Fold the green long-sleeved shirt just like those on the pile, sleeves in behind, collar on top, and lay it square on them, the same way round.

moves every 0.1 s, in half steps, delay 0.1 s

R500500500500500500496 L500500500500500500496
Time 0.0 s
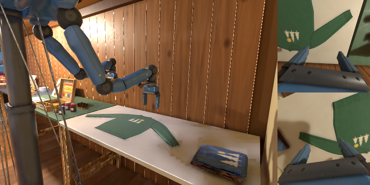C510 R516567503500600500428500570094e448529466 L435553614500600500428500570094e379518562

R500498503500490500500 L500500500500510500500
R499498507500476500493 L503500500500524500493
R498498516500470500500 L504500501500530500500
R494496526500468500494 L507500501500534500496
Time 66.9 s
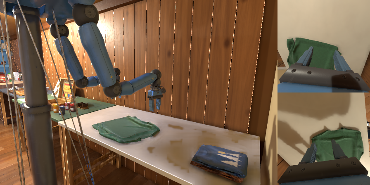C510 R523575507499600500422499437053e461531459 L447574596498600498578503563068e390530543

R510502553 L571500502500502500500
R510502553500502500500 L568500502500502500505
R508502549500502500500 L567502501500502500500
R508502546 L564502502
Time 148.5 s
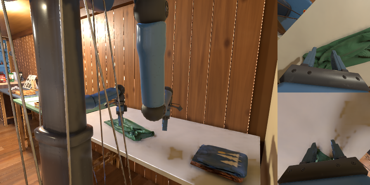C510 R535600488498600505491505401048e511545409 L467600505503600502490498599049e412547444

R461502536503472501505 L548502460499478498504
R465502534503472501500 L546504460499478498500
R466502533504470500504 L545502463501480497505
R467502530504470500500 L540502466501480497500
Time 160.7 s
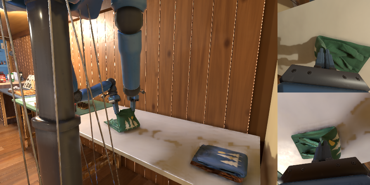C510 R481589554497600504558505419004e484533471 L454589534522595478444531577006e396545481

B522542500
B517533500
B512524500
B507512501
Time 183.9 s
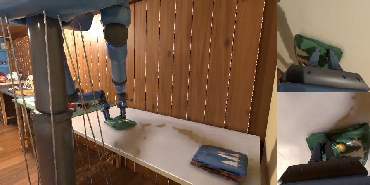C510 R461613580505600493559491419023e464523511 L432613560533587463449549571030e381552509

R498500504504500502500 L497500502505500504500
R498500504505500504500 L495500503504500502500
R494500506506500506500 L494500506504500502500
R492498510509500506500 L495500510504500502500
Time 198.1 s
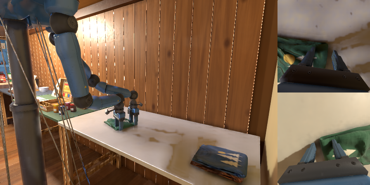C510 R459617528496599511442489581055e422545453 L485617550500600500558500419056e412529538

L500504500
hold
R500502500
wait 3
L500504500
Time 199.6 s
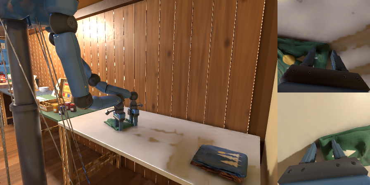C510 R459618528496599511442489580045e422545454 L485619550500600500558500419045e413528538

R499502502498500499494 L499504502498500499495
R497504503 L498504504
R497504503499500502494 L497506503500500500493
L497504503
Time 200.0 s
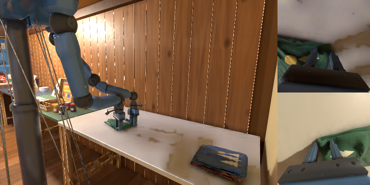C510 R458618529496599511442489580034e422545454 L485619551500600500558500419034e413528539

R497504501498502499494 L497504503498500499494
R497504503 L496506505
R497504503498500499494 L496506505499500502494
R497504503 L495506507
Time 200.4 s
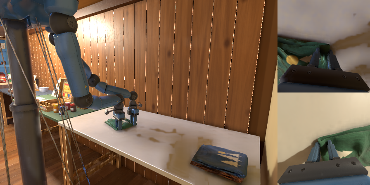C510 R458618530497599511442489581023e422545454 L485618551501600500558500419023e412529539

R497506503499500502494 L495508507500500500494
R497506503 L494506504
R497506503498500499493 L494506504500500500493
R497506503 L495506507
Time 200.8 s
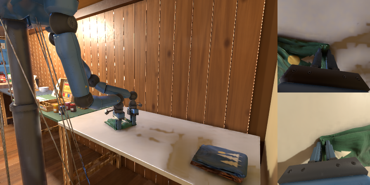C510 R457618531496599511442489581013e423544455 L484619552501600500558500419012e411529539

R495506502499500502495 L495506507499500502495
R495504502 L495508507
R497506503499500502495 L495508507500500500495
R496506505497500501495 L494506508500500500495
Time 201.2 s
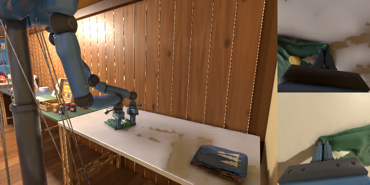C510 R457618531497599511442489581008e423544455 L484619553501600500558499419007e411529539

R494506504 L492508508
R494506504 L492508508
R496504505
L496508505
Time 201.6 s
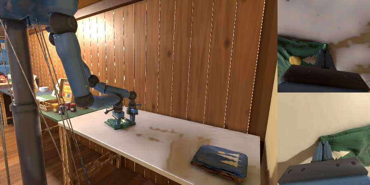C510 R456618532497599511442489581008e423544456 L483619554501600500558499419007e410530540

hold
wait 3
L496506505
hold
L497508503
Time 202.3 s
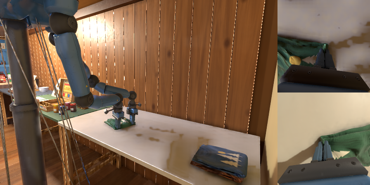C510 R456618532496599511442489581008e423544456 L483618554501600500558499419007e410530540

hold
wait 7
R498502499500500500500 L497504503
R498500499 L497500501498500499500
R498496499 L499496502
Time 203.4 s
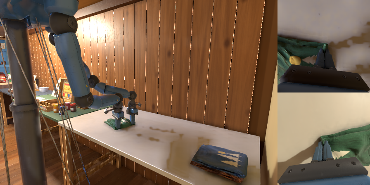C510 R456617532497599511442489581007e423544456 L483618554501600499558499419006e410530540

R498490499 L499490502498500499500
R498484499 L499484502496502498500
R499480497 L500480500
R499480497500498500500 L501476498498500499500
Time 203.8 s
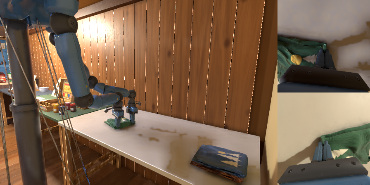C510 R456614532497599511442489581007e422544455 L483616554502600497558497419006e408532540

R502478496 L501474498496500498500
R502476496 L501476498
R501476498 L501476498498500499500
R501478498 L503476497499500497500
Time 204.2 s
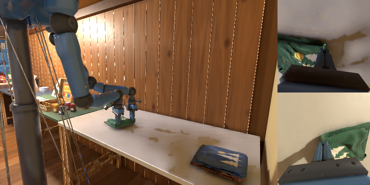C510 R456609532496599511441489580007e422545454 L483610554503600495558495419006e405533540

R502476496 L503474497497500497500
R502472494 L502472494496500498500
R503468493 L505470493
R506466492 L506468492498500499500
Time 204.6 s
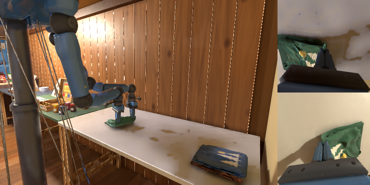C510 R457604531496599511441489580007e422545454 L484604553504600493558492419006e404534540

R507466490 L506464492496500498500
R507466490 L506464492496500498500
R507464490 L507464490
R507464490 L507464490497500497500
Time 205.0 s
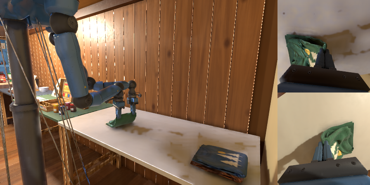C510 R458596529496599511442489580007e422545453 L485596551505599491558490419006e404534539

R507466490 L508464491
R507468490 L507466490498500499500
R506468492 L507466490498500499500
R506470492 L506470492496500498500
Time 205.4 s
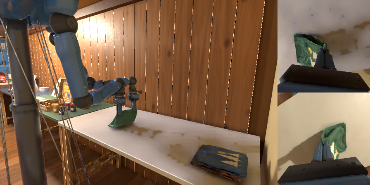C510 R460588526496599511441489580007e422545452 L487589549507599490558488419006e404534539

R504474491 L506474492
R503478493 L505478493497500497500
R502482494 L505482493
R503486497 L502486496496500498500
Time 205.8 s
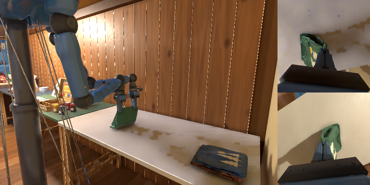C510 R461583525496599511441489580007e422545452 L488583547509599488558485420006e405533539

R502492496 L502490496
R501496498
hold
hold
hold
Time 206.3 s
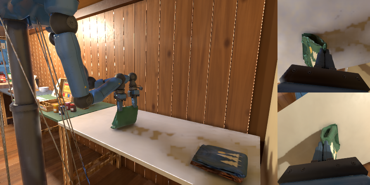C510 R461582524496599511441489580007e423545453 L488582546509599486558484420006e405533539

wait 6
R500498500500498500500 L500500500499498497500
R501498498499494497500 L500498500499494497500
R502500494499492497500 L501498498498494499500
R503500493499494497500 L499498497498494499500
R506498492499494497500 L499500497501492498500
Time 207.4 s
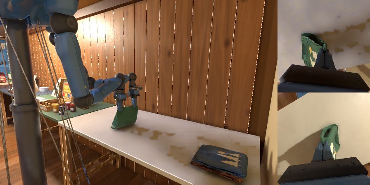C510 R462582524497599510438490578007e423545452 L488582546510598486560483422006e404534539

R507498490499494497500 L500500496501492498500
R506498487501492498500 L500498496498494499500
R506498487500492500500 L498496495498492499500
R507498488498492499500 L498498495498492499500
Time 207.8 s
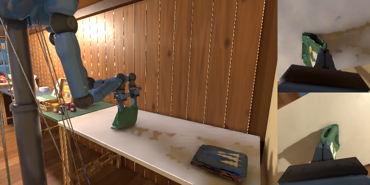C510 R463581522499600509435492576007e422545451 L488582546512598487564482425006e403534538

R507498488499494497500 L500498496498494499500
R508498486499494497500 L500498496499494497500
R508498486499492497500 L498498495501492498500
R507498488499492497500 L498498495500492500500
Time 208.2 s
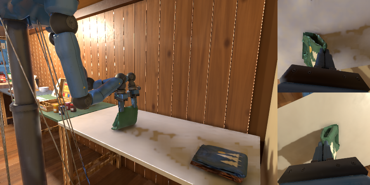C510 R465581519499600509430493572007e422545450 L488581545514598486568481429006e402535538

R506498487499494497500 L498498495498492499500
R507498488499494497500 L497498497498492499500
R507498490499492497500 L499498497498492499500
R506498492499492497500 L501498498498494499500
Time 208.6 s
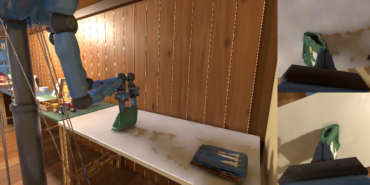C510 R467581516501600508427495568007e422546449 L488581543515598486572480434006e401536537

R503500493499492497500 L499498497501494498500
R502500494500492500500 L499498497501492498500
R502498496500494500500 L500500500498492499500
L500500500
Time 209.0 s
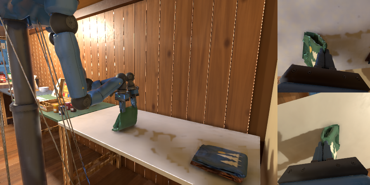C510 R468581515501600508423496563007e422546448 L488581543516598487575479438006e400536537

hold
hold
hold
B500499500
B501495500
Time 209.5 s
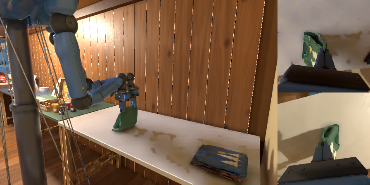C510 R468581515501600508422496562007e422546448 L488581543517598487576479439006e400536537

B504487500
R502500496500498500500 B507478500
B509469500
B511461500
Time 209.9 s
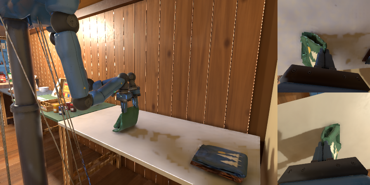C510 R471580512502600507422497562007e426546445 L491581540517598486576478439006e404536533

B513454500
B515448500
B516443500
B517440500
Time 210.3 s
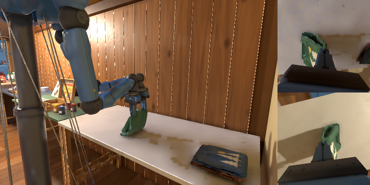C510 R489581494502600508421497562007e440546430 L509581523517598486576479439006e419536519

B518437500
B518436500
B518435500
B518436500
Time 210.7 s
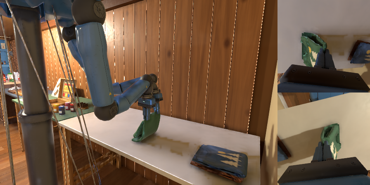C510 R510581474501600508421496562007e461546410 L530581502516598487576479439006e440536499

B517439500
B516443499
B515447499
B514453500
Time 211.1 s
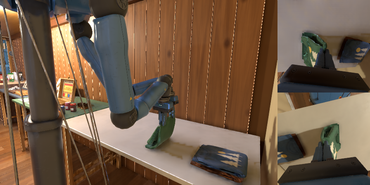C510 R528581456501600508422496562007e482546391 L548581485516598487576479439006e461536479

B512459501
B509467500
B507475500
B505484500
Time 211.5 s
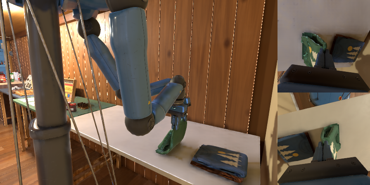C510 R544581442501600508422496562007e496546377 L564581470516598487576479439006e475536466

hold
hold
hold
hold
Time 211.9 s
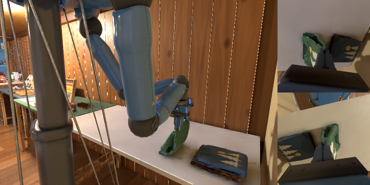C510 R545581440501600508422496562007e499546374 L565581469516598487576479439006e478536463

hold
hold
hold
hold
